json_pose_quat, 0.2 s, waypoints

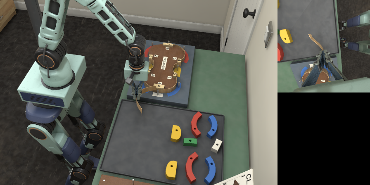R 388 10 130, 0 -1 -100, -100 -10 0, 1. Base. Camera 578 -859 1150, -14 65 -75, 98 20 0
{"arm": {"position": [0.388, 0.010, 0.130], "rotation": [0.004, 0.741, -0.671, 0.003], "gripper": 0.001}, "base": [0.000, 0.000, 0.000]}

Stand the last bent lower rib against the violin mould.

{"arm": {"position": [0.385, 0.073, 0.130], "rotation": [0.001, 0.723, -0.690, -0.001], "gripper": 0.000}}
